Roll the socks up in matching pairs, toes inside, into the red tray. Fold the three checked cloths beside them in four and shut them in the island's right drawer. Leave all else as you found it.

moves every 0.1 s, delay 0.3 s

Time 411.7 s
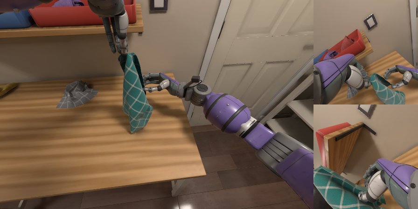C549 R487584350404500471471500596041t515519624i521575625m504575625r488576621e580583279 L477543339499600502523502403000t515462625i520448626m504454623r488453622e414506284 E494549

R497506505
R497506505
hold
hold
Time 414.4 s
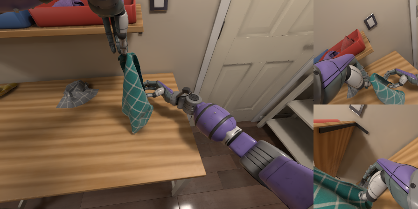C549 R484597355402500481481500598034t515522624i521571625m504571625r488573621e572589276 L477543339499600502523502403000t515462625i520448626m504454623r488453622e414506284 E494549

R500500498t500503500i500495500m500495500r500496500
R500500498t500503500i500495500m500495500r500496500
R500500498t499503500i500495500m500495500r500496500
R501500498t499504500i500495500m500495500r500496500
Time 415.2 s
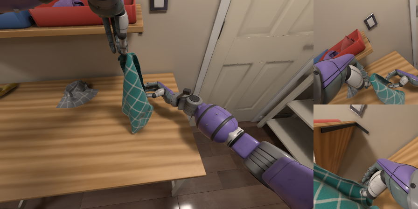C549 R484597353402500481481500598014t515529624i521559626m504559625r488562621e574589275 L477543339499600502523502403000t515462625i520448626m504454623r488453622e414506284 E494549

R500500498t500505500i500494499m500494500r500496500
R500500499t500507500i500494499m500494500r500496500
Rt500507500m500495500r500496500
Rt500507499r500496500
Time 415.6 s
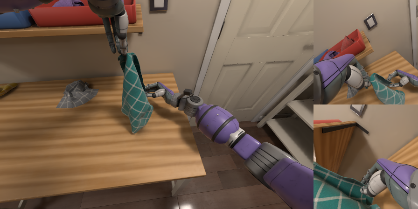C549 R485597352402500481481500598003t515534625i521551626m504552626r488557621e575589275 L477543339499600502523502403000t515462625i520448626m504454623r488453622e414506284 E494549

Rt501510497i499496498m500497498r500494500
Rt502521493i498490496m501494497r500494500
Rt504530487i498484493m501491495
Rt505534485i498482492m501490495
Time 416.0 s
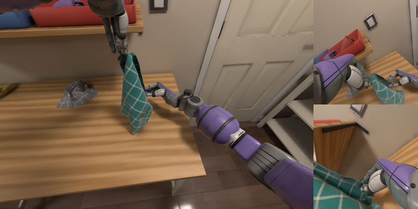C549 R485597352402500481481500598000t514537626i521549625m504548626r488552622e575589274 L477543339499600502523502403000t515462625i520448626m504454623r488453622e414506284 E494549

Rt505533485
hold
Rm503492495
hold
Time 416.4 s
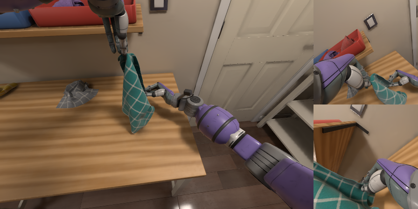C549 R485597352402500481481500598000t513538625i521547624m502546626r488547621e575589274 L477543339499600502523502403000t515462625i520448626m504454623r488453622e414506284 E494549

hold
hold
Ri497484492r501497498
hold
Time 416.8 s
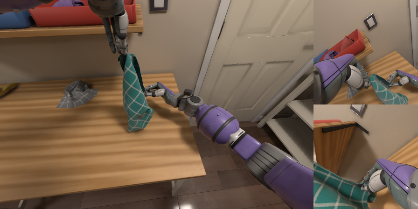C549 R485597352402500481481500598000t515539625i522547625m508548626r488547621e575589275 L477543339499600502523502403000t515462625i520448626m504454623r488453622e414506284 E494549

Rr500498499
hold
hold
hold
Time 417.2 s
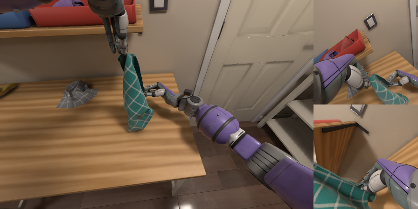C549 R485597352402500481481500598000t515539625i522547625m508548626r489544620e575589274 L477543339499600502523502403000t515462625i520448626m504454623r488453622e414506284 E494549

hold
hold
hold
hold
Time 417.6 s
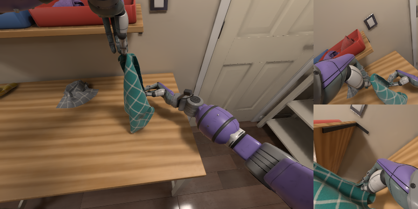C549 R485597352402500481481500598000t515539625i522547625m508548626r488544620e575589274 L477543339499600502523502403000t515462625i520448626m504454623r488453622e414506284 E494549

hold
hold
hold
hold
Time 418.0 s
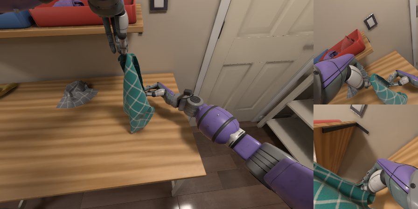C549 R485597352402500481481500598000t515539625i522547625m508548626r488544620e575589274 L477543339499600502523502403000t515462625i520448626m504454623r488453622e414506284 E494549

hold
hold
hold
R505497499501500495500 L498501500500501500500
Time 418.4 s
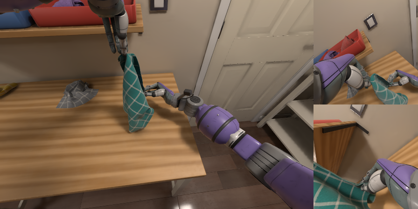C549 R485597352402500481481500598000t515539625i522547625m508548626r488544620e575589274 L477543339499600502523502403000t515462625i520448626m504454623r488453622e414506284 E494549

R510494498502500490500 L495502500500503500500
R512492497503499487500 L494502500500504500500
R511492497504499487500 L494502500500504500500
R512492498504499487500 L494502500500504500500
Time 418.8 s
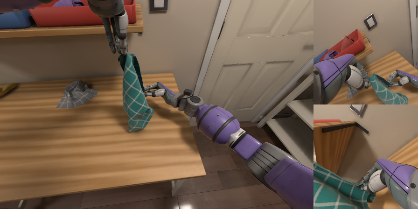C549 R486596352402505481481500598000t515539625i522547625m508548626r488544620e580586276 L477543339499600502522502403000t515462625i520448626m504454623r488453622e413507284 E494549

R512493497503499487500 L494503500500504500500
R512492497503499487500 L494503499500504500500
R512492497503499488500 L494502500500503500500
R512492497503499488500e518460512 L494502500500504500500
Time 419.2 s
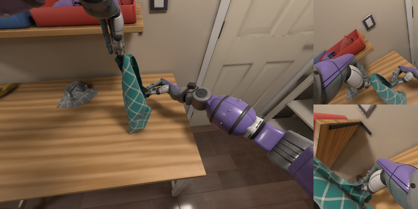C549 R491594351405524481480499598000t515539625i522547625m508548626r488544620e590574280 L474544339499600502517502401000t515462625i520448626m504454623r488453622e410508282 E494549

R511492497503499487500 L494502500500504500500
R510490498503499487500 L493503500500503500500
R509487498503499487500 L493503500500502500500
R509487498503499487500 L493504500500502500500
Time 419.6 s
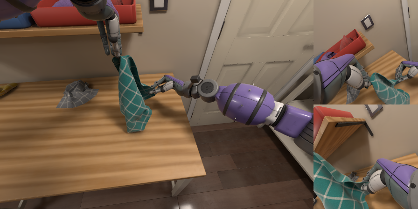C549 R496591349410541482479498598000t515539625i522547625m508548626r488544620e598558285 L471545339499600502511502401000t515462625i520448626m504454623r488453622e407510280 E494549

R509487498503499488500 L493504500500503499500
R508486497503499488500e504473501 L493504500500503500500
R507487497503499487500e504484498 L493504500500502500500
R508486498503499487500 L493504500500502500500
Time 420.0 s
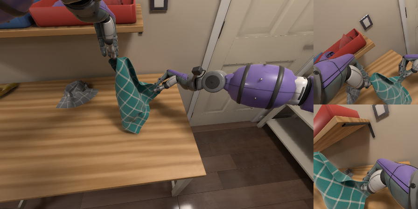C549 R500587349420557483478497597000t515539625i522547625m508548626r488544620e601539288 L469546339500600502508502400000t515462625i520448626m504454623r488453622e404512278 E494549

R508486499503499488500 L493504500500503500500
R508487498503499488500 L493505500
R507487497503499487500 L493504500500502500500
R508486497503499487500 L493503500500502500500
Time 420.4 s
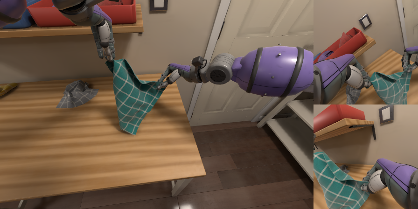C549 R504582348431571485476497597000t515539625i522547625m508548626r488544620e602533287 L466548340500600502504502400000t515462625i520448626m504454623r488453622e401513277 E494549

R507486497503499488500 L493503500500503500500
R505485498503499488500 L494504500500503500500
R502484499503499487500 L495504500
R500483499503499487500 L496504500500502500500
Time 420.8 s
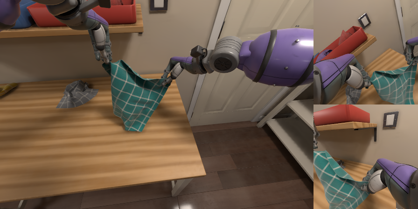C549 R508577347445583488474497597000t515539625i522547625m508548626r488544620e603527287 L463550340500600502501502400000t515462625i520448626m504454623r488453622e399515275 E494549

R500483499503499488500e490481506 L496504500500503500500
R500483499503499488500e491480505 L496504501500503500500e496502496
R500484498503499487500 L496504501500502500500e496500496
R500483498503499487500 L496503501500502500500
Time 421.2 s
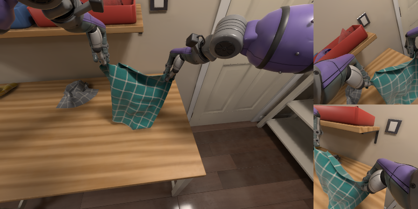C549 R510570346461592492473497596000t515539625i522547625m508549626r488544620e600520289 L461552340500600502497502400000t515462625i520448626m504454623r488453622e397517273 E494549

R501484499503499488500 L496505500500502500500
R501484499503499488500 L496504500500503500500
R501484499504499487500 L496504500
R500484499504499488500 L496504500500502500500
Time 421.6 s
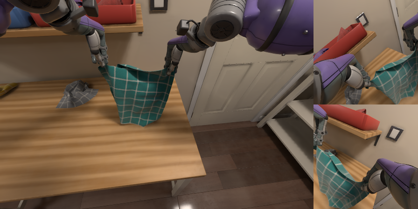C549 R511563346478597496471498596000t515539625i522547625m508548626r488544620e596513291 L459553340500600502494502400000t515462625i520448626m504454623r488453622e395517272 E494549

R500485499503500489500 L496504501500502500500
R500490499501500492500
hold
L500500500
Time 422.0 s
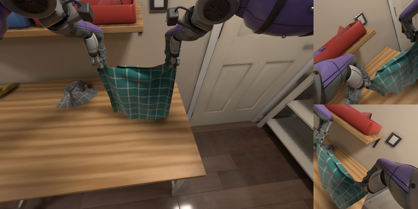C549 R512557346495600501470498595000t515539625i522547625m508548626r488544620e591506292 L457555340500600502490502401000t515462625i520448626m504454623r488453622e394518270 E494549

hold
hold
hold
hold
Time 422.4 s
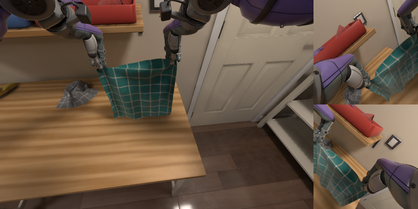C549 R512555345500600501470499595000t515539625i522547625m508548626r488544620e590505292 L457555340500600502490502401000t515462625i520448626m504454623r488453622e394518270 E494549

hold
hold
hold
hold
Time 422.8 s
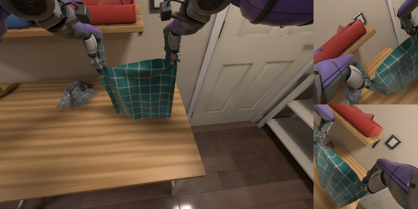C549 R512555345500600501470499595000t515539625i522547625m508548626r488544620e590505292 L457555340500600502490502401000t515462625i520448626m504454623r488453622e394518270 E494549

hold
hold
hold
hold
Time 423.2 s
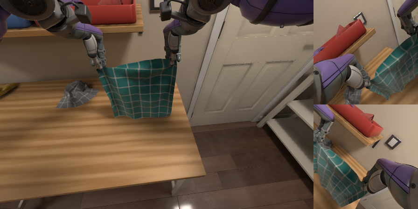C549 R512555345500600501470499595000t515539625i522547625m508548626r488544620e590505292 L457555340500600502490502401000t515462625i520448626m504454623r488453622e394518270 E494549

hold
hold
hold
hold
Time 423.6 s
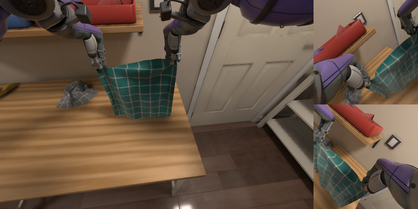C549 R512555345500600501470499595000t515539625i522547625m508548626r488544620e590505292 L457555340500600502490502401000t515462625i520448626m504454623r488453622e394518270 E494549

hold
hold
hold
hold
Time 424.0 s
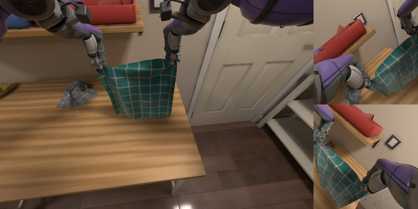C549 R512555345500600501470499595000t515539625i522547625m508548626r488544620e590505292 L457555340500600502490502401000t515462625i520448626m504454623r488453622e394518270 E494549

hold
hold
R500504503 L499504502
R500507505 L499507504
